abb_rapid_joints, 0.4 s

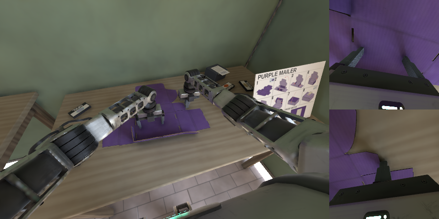R joints 52 19 -38 40 40 -83 12, 568 -281 792, 0 -1 -100, -6 -100 1, 0. L joints 56 -9 -69 44 49 -82 47, 490 -47 795, 0 0 -100, -3 -100 0, 109. Torso joints 458. Base. Head -15 49. Camera 113 -20 1329, 64 -17 -75, -26 -97 0
T_ROB_R: MoveAbsJ [52.3,18.6,-38.4,40.1,40.1,-83.0,11.6], vmax, fine, tool0;
T_ROB_R: g_MoveTo 0.0;
T_ROB_L: MoveAbsJ [56.0,-8.8,-69.2,43.9,48.8,-82.1,47.5], vmax, fine, tool0;
T_ROB_L: g_MoveTo 109.4;
Set_torso [458.3];
Set_base [0.0,0.0,0.0];
Set_head [-15.0,48.6];

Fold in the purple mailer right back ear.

T_ROB_R: MoveAbsJ [52.4,18.2,-38.3,40.7,40.2,-83.7,12.2], vmax, fine, tool0;
T_ROB_R: g_MoveTo 0.3;
T_ROB_L: MoveAbsJ [55.4,-9.3,-69.5,42.3,48.5,-80.6,46.9], vmax, fine, tool0;
T_ROB_L: g_MoveTo 110.0;
Set_torso [457.5];
Set_base [0.0,-0.1,0.0];
